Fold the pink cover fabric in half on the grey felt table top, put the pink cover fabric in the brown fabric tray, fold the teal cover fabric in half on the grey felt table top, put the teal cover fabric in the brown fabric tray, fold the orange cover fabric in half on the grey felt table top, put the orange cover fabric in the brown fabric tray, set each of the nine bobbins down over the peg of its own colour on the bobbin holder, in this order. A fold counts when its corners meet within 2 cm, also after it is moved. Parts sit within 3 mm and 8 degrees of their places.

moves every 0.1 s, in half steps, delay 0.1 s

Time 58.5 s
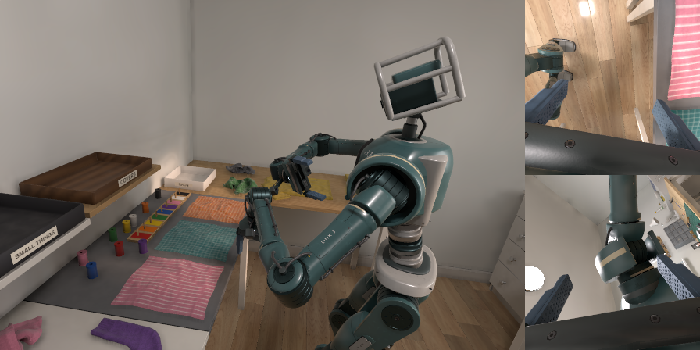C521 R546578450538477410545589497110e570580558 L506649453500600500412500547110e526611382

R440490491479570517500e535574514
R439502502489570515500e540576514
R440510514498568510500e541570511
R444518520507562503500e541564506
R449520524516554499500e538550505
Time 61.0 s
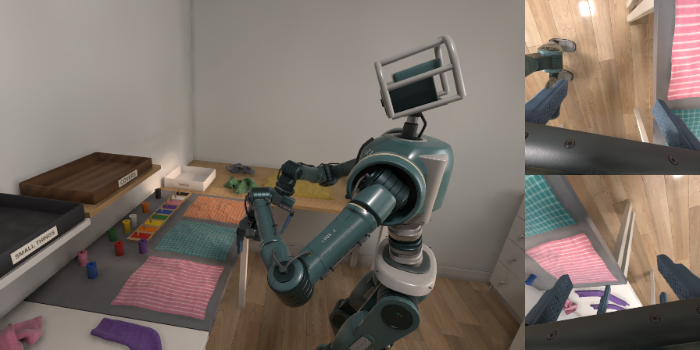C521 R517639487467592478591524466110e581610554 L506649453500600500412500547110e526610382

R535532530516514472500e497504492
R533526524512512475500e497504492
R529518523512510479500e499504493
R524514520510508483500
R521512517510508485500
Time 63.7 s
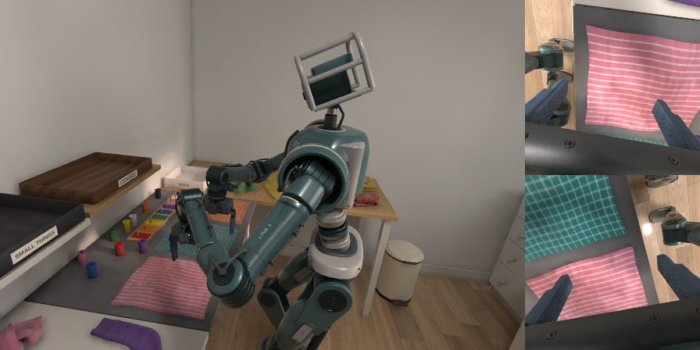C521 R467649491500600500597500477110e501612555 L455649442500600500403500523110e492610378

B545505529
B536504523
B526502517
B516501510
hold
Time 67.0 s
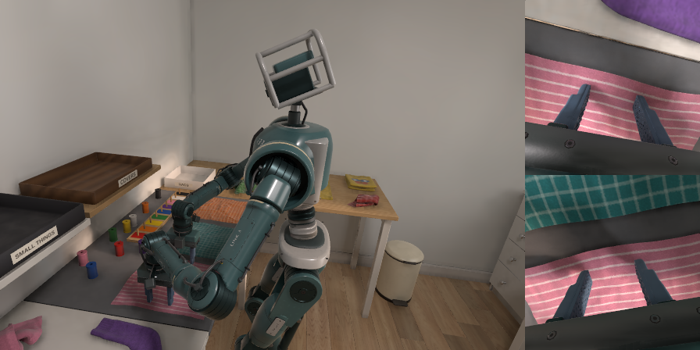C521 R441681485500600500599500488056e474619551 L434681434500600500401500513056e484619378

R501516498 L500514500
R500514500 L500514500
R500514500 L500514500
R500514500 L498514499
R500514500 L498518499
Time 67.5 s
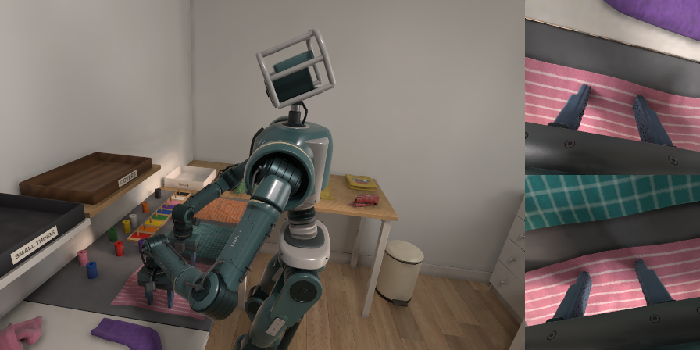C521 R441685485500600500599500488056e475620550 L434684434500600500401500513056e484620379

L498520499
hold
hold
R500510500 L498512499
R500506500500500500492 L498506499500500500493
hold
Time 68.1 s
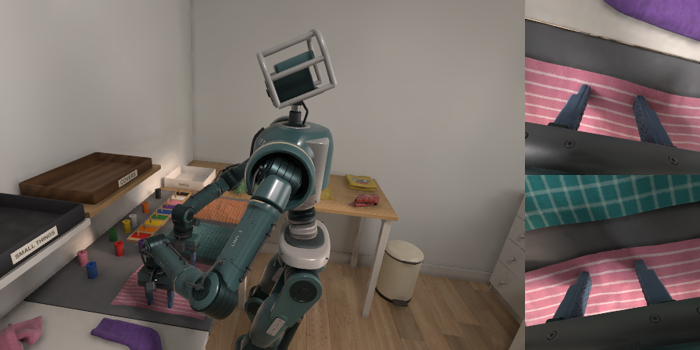C521 R441685485501600500599499488056e475620550 L434684434500600499401500513056e484620379

R500504500499500502500 L500504500
hold
hold
R499506502500500500495 L500504500501500498494
hold
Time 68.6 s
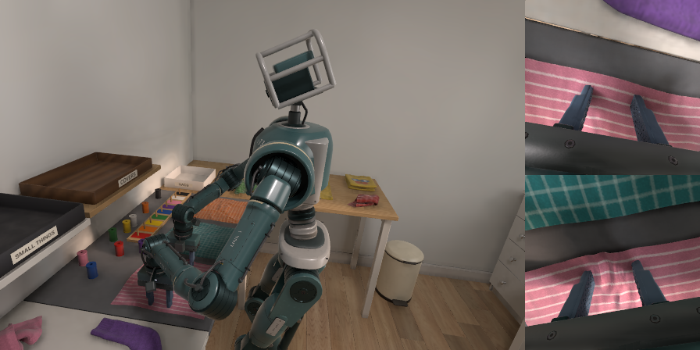C521 R442685485500600500599500488045e475620550 L434684434500600499401500513045e484620379

hold
hold
R497504501499500502494 L501504498500498500494
hold
hold
hold
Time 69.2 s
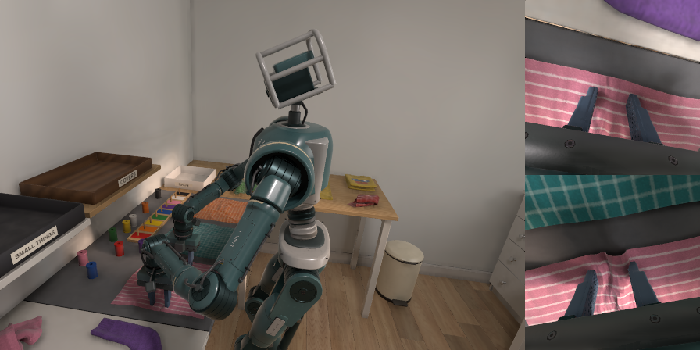C521 R442685485500600500599500488038e476620550 L434684434500600500401500512038e484620379

R497506501502500501494 L501504498500500500495
hold
hold
R496504503499500502494 L500504500501500498494
hold
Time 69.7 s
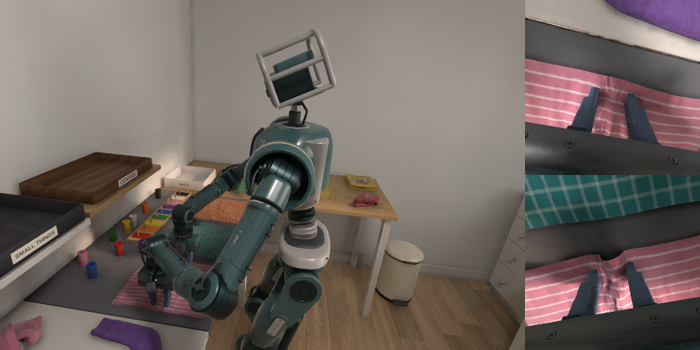C521 R442685485500600500599500488028e475620550 L434684434500600500401500512029e484620379

hold
hold
R497506501500500500494 L500504500500500500494
hold
hold
hold
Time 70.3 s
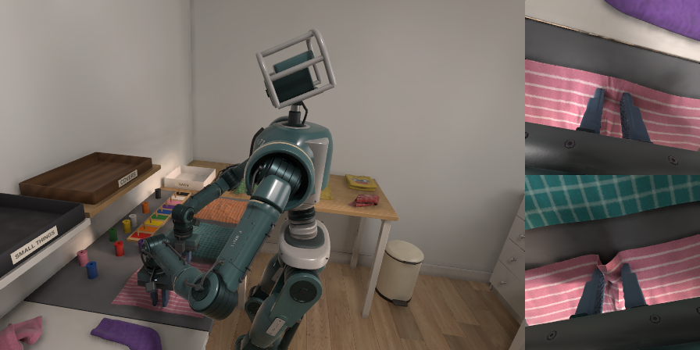C521 R441685485501600500599499488022e475620550 L434684434500600500401500512021e484620379

R499506502502500501494 L501504498500500500494
hold
hold
hold
R499504502500500500494 L500504500500500500495
hold
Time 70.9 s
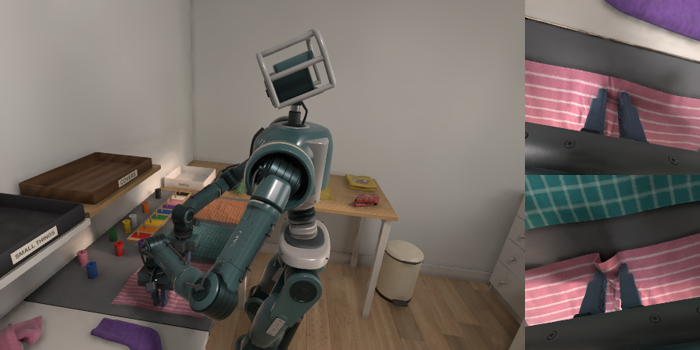C521 R441685485500600500599500488016e475620550 L434684434500600500401500512016e484620379

hold
hold
R499506502499500502496 L498504499501500498496
hold
R499506502 L501504498500500500503
hold
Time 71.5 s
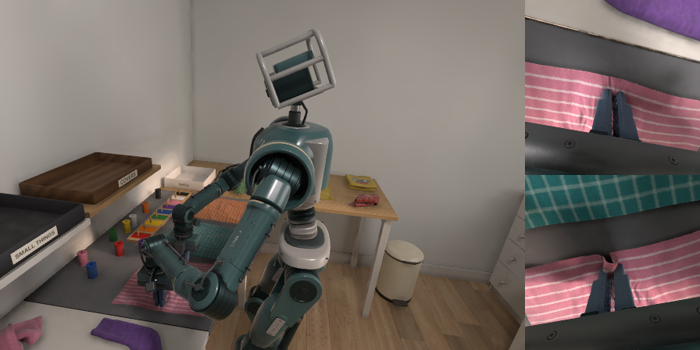C521 R441685484499600500599501488006e476620550 L434684434500600500401500512004e484620379

hold
L501504498500500500495
hold
hold
L498504499
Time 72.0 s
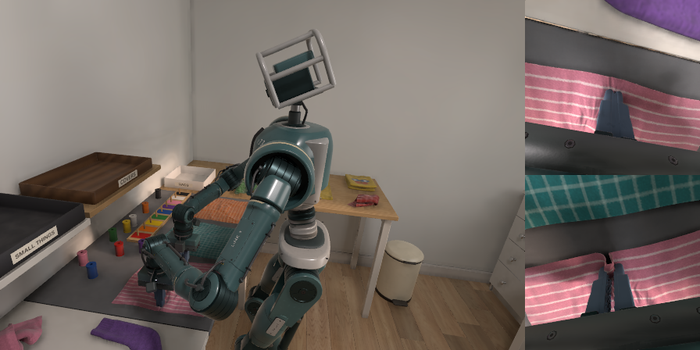C521 R441685484500600500599500488006e475620550 L434684434499600500401499512000e485620379

hold
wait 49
R500502504 L498498499500500500510
R500498504 L498490499
R499494502 L498486499
R499492502 L500484500500500500514
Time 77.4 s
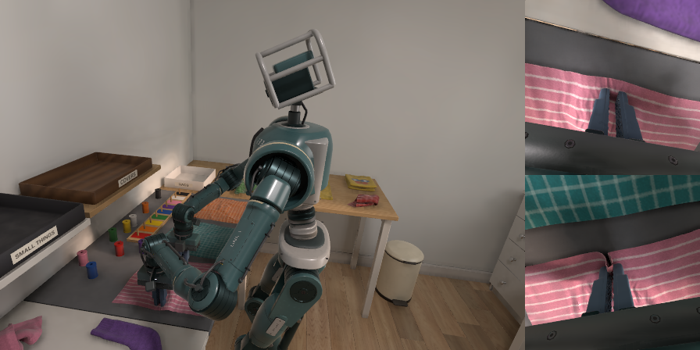C521 R441684485500600500599500488005e475620551 L434683434500600500401500512010e484620379

R499492502501500498495 L500486500
R499492502 L500490500500500500518
R500494500 L499492502
R501494498 L501492503500500500518
R500494500 L501492503
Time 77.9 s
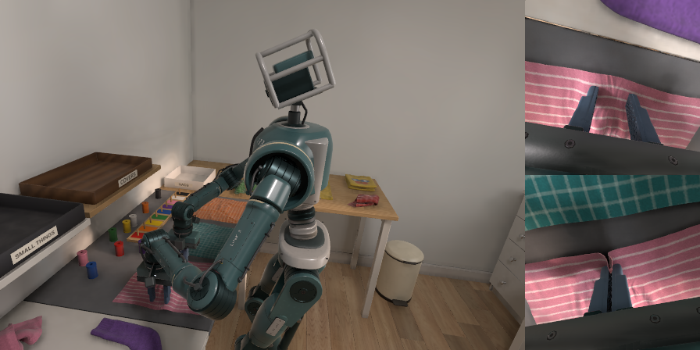C521 R441682485500600500599500488002e475620551 L434679434500600500401500512041e484619378

R500492500 L501492503500500500518
R500494500 L499492502
R500494500 L499494502
L500496500
hold
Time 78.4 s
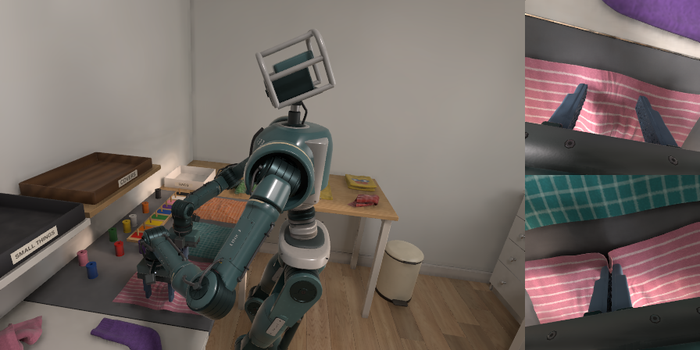C521 R441680485500600500599500488002e475619551 L434677434500600500401500512064e483618378

hold
hold
L501508503
L503514504
L503518504
L501518503500500500497
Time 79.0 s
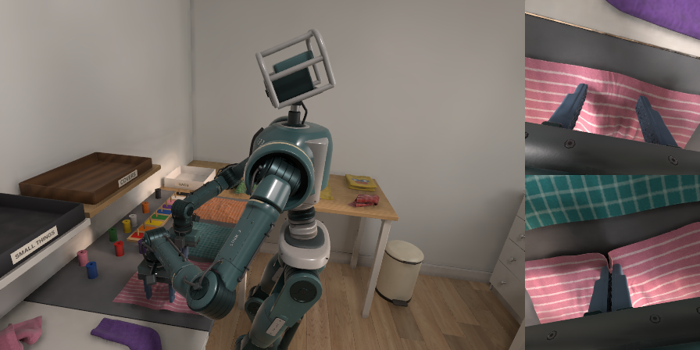C521 R441680485500600500599500488002e475619551 L434679435500600500401500512064e483619378

L500518504
L503516504
L503516504
L501514503
L499508502
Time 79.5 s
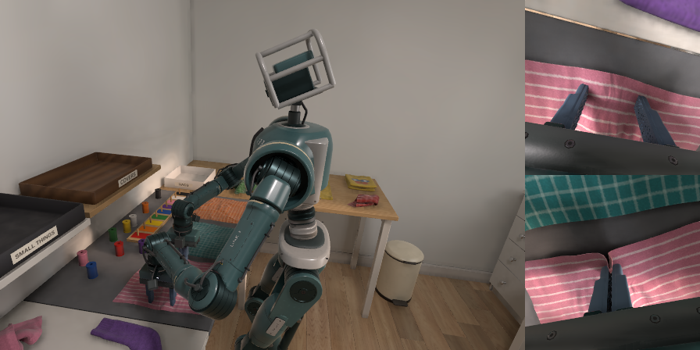C521 R441680485500600500599500488002e475619551 L434684436500600500401500512061e484620380

L499504502500500500497
L499504502500500500492
hold
L501504498500500500494
hold
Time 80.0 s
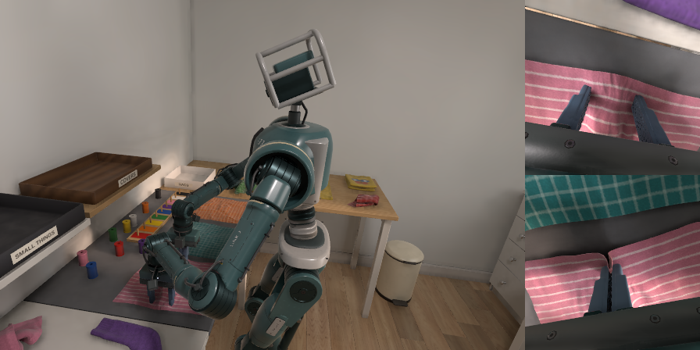C521 R441680485500600500599500488002e475619551 L434684436500600500401500512049e484621380

L501504498500500500493
hold
hold
hold
L499504497500500500494
hold
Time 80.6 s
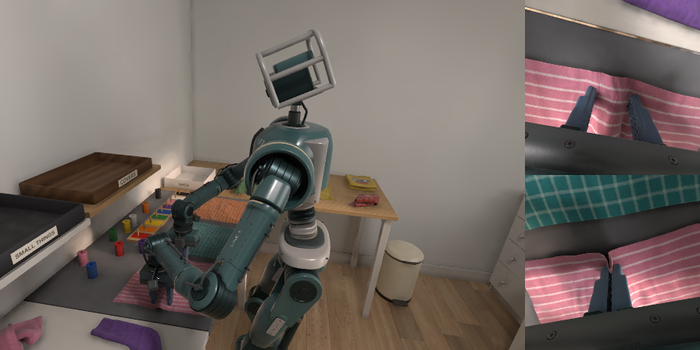C521 R441680485500600500599500488002e475619551 L434684436500600500401500512041e484621380

hold
L499504497500500500493
hold
hold
hold
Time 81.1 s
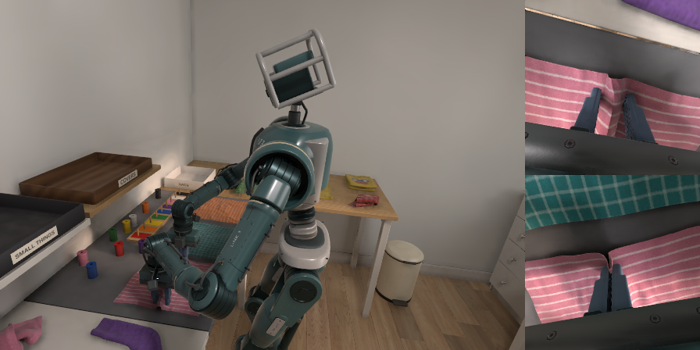C521 R441680485500600500599500488002e475619551 L434684436500600500401500512029e484620380

L499504497500500500494
hold
hold
L501502498500500500493
hold
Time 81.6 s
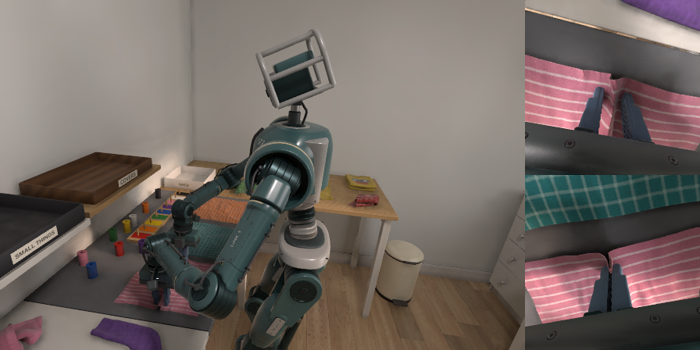C521 R441680485500600500599500488002e475619551 L434684436500600500401500512019e484620380

hold
hold
L499502497500500500494
hold
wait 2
L499502497498500499497
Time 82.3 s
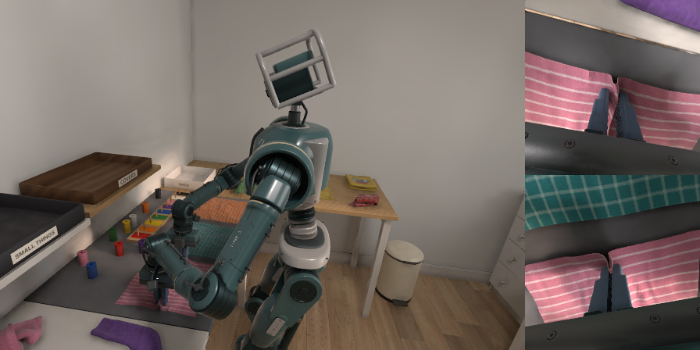C521 R441680485500600500599500488002e475619551 L434684435500600500401500512011e484620380

L499502497498500499504
hold
hold
L501502498500500500495
hold
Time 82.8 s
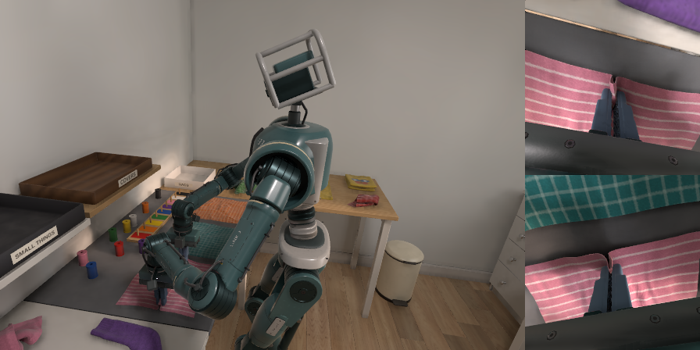C521 R441680485500600500599500488002e475619551 L434684435500600500401500512002e484620380

hold
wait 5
R500494500 L501490498
R500488500 L499476497
R498480499 L498460499
R497474501 L498452499
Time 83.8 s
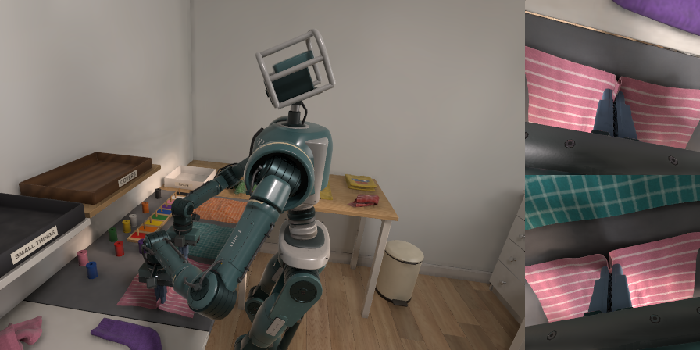C521 R441679485500600500599500488002e474619551 L434680435500600500401500512002e484620379

R499468502501500503500 L497450501
R499462502 L497450501501500503500
R496456500501500507500 L496450500501500507500
R494452499502500510500 L494450499502500510500
R493450501501500512500 L491450500501500512500
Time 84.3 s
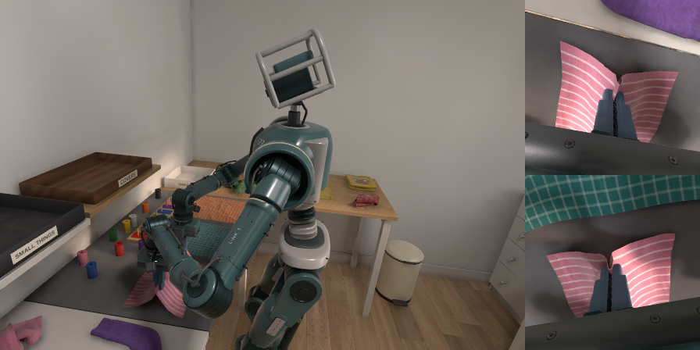C521 R441668485496600500599504488002e472616553 L433667435496600501401496512002e482616376

R490450502502500514500 L491452500502500514500
R488450503503500517500 L487454500502500519500
R483450503503502521500 L482454500501500521500
R474456503502502523500e483476508 L472458502503498521500
R464462505502500523500 L463462504504500524500
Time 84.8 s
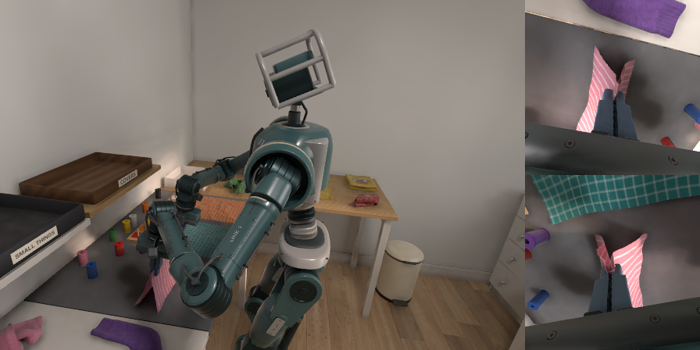C521 R437655485480598502597520488002e469612555 L430654435480598502403480512002e482612373

R455468505503500521500 L454468505502500523500
R450474507504500524500 L451474506502500523500
R448480506504500524500 L448480506502500523500
R450484507503500521500 L451484506503500521500
R460486505501500516500 L461488504503500517500
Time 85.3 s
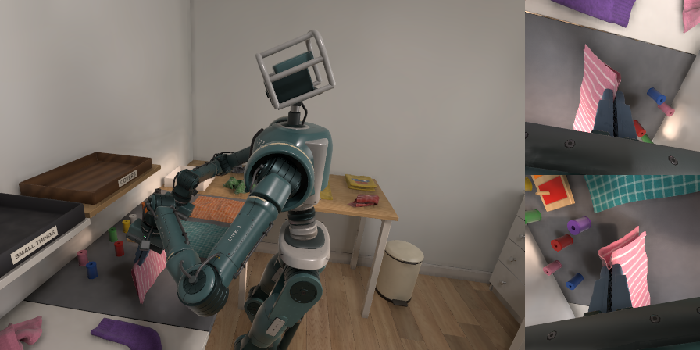C521 R424647487460591505591540489002e466606556 L417646437460592505409460511002e480611373

R474492503501500512500 L472492502501500512500
R488498503 L486496502
L497500501499500502500
R500500500
hold
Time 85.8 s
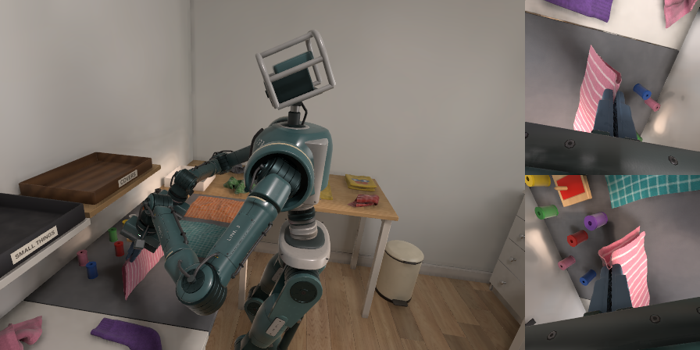C521 R419646488454588506588547489002e465604556 L412645438454588506412453511002e479611374

hold
hold
hold
hold
hold
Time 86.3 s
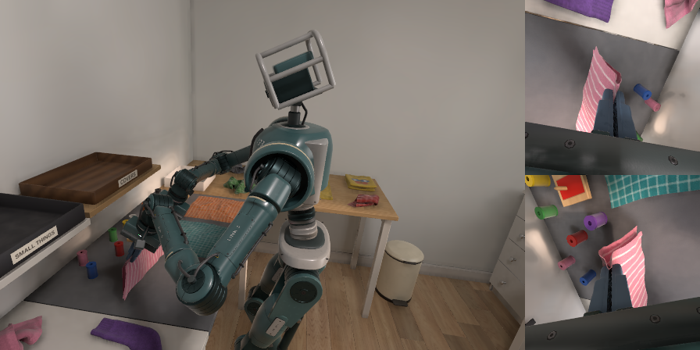C521 R419646487454588506588547489002e465604556 L412645438454588506412453511002e479611374

hold
hold
hold
hold
hold
